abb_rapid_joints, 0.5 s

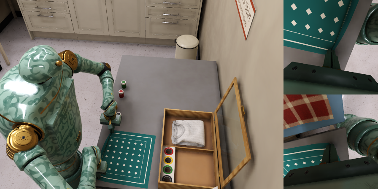R joints 72 37 -113 129 75 -89 38, 265 -131 13, 1 2 -100, -100 1 -1, 2. L joints 35 44 -70 129 79 -111 20, 278 155 13, -1 -5 -100, -100 1 0, 2. Torso joints 351. Base. Camera 579 -725 1261, -10 69 -72, 99 13 -1
T_ROB_R: MoveAbsJ [71.7,37.2,-113.0,129.1,74.8,-88.7,38.2], vmax, fine, tool0;
T_ROB_R: g_MoveTo 1.8;
T_ROB_L: MoveAbsJ [34.9,44.2,-70.1,128.7,78.6,-111.2,20.4], vmax, fine, tool0;
T_ROB_L: g_MoveTo 1.9;
Set_torso [351.1];
Set_base [0.0,0.0,0.0];

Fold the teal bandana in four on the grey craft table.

T_ROB_R: MoveAbsJ [75.8,38.8,-111.0,130.3,81.3,-88.4,35.8], vmax, fine, tool0;
T_ROB_R: g_MoveTo 0.0;
T_ROB_L: MoveAbsJ [39.3,44.6,-69.5,130.3,85.7,-114.7,23.2], vmax, fine, tool0;
T_ROB_L: g_MoveTo 2.9;
